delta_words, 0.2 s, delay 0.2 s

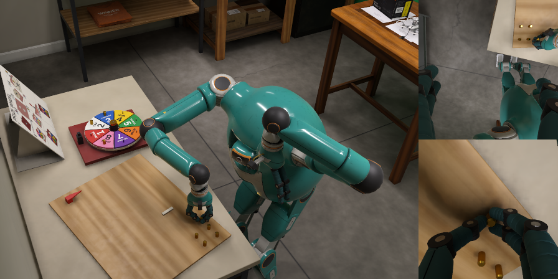R 5 1397 1125, 3 100 1, 100 -3 4, 1, tips 0 -9 145, 12 10 147, -12 8 146. L 195 1015 955, 0 100 0, -61 0 79, 126, tips 0 75 145, 12 -74 147, -12 -74 147. Base. Camera 1426, 2 67 75, 100 -3 0

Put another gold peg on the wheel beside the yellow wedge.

R left 9 up 49 away 13 cw 3 close 1t500505498i500496499m500498499 B500500500
